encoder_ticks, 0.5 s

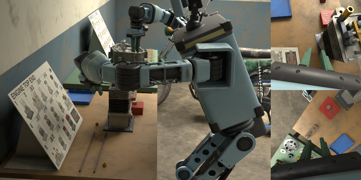R joints 155 69 -108 122 111 -98 90, 390 -329 316, 0 0 -100, 60 80 0, 25. L joints 112 23 -88 75 -65 74 -65, 551 31 177, -20 -49 -85, -92 39 0, 28. Torso joints 411. Base. Camera 292 1693 760, 4 -95 -32, -100 -6 3
3809,2830,822,3434,3311,928,3068,25,3321,2311,1045,2899,1305,2895,1307,28,411,0,0,2048

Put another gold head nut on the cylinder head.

3809,2828,821,3434,3311,927,3070,25,3204,2283,1019,2831,1250,2818,1226,28,411,0,0,2048
